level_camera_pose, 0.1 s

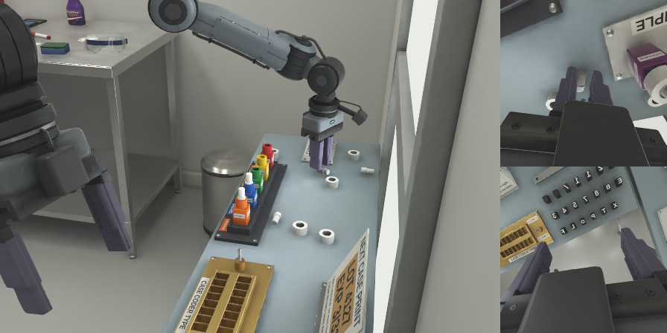R -160 315 399, 30 94 -17, -49 0 -87, 94. L 167 558 1105, 0 100 0, 68 0 73, 21. Base. Camera 586, 0 46 89, 100 -1 0
R460579350530594483451500413094 L542640526500600500568500573021 B500500500

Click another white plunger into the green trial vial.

L541643526
